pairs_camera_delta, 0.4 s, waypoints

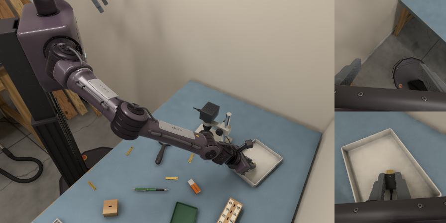R 345 216 965, 73 32 60, 28 66 -70, 19. L -330 -543 1203, 44 67 60, 2 66 -75, 110. Base. Camera 859, -1 -72 -69

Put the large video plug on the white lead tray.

R: position x=+0 y=+7 z=+6 rotation rx=+0.0 ry=+0.1 rz=+0.0 grip=-19 | L: position x=-1 y=+0 z=+0 | base forward=+0 left=+0 turn_left=+0.0
